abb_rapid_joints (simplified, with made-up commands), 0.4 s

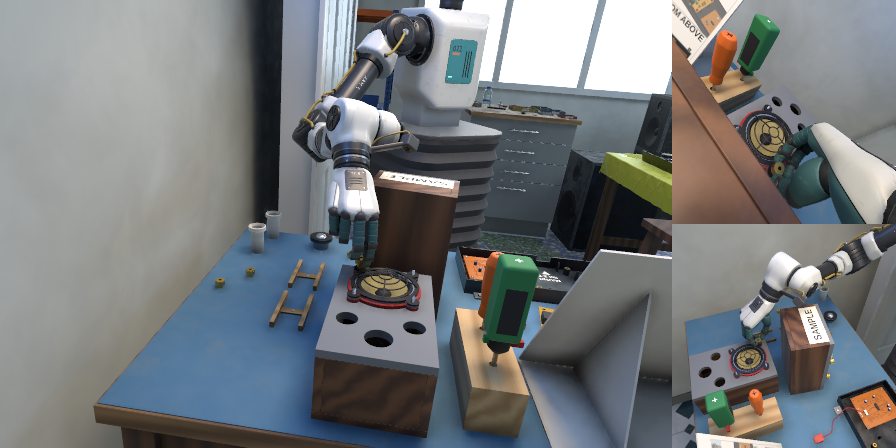R joints 15 43 94 30 -72 21, 502 -500 142, 0 0 -100, 95 -32 0, 5, tips 17 36 123, 25 64 126, 5 48 119, -10 42 56, -22 42 51. Torso joints 391. Base. Camera 1092 -833 456, -84 41 -36, 41 91 7
MoveAbsJ [15.2,43.2,93.6,30.4,-72.2,21.2], v10, fine, tool0;
g_MoveTo 5.1;
Set_thumb [16.5,35.8,123.2];
Set_index [24.8,63.8,126.0];
Set_middle [5.3,48.1,118.6];
Set_ring [-9.8,42.1,56.0];
Set_little [-21.8,41.7,51.0];
Set_torso [391.4];
Set_base [0.0,0.0,0.0];

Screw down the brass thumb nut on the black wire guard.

MoveAbsJ [19.4,49.2,85.3,58.6,-70.1,-17.3], v300, fine, tool0;
g_MoveTo 10.8;
Set_thumb [14.9,33.9,123.3];
Set_index [24.7,67.3,126.0];
Set_middle [5.3,51.6,119.1];
Set_ring [-10.1,42.0,56.0];
Set_little [-21.1,40.9,51.6];
Set_base [0.0,0.1,0.0];
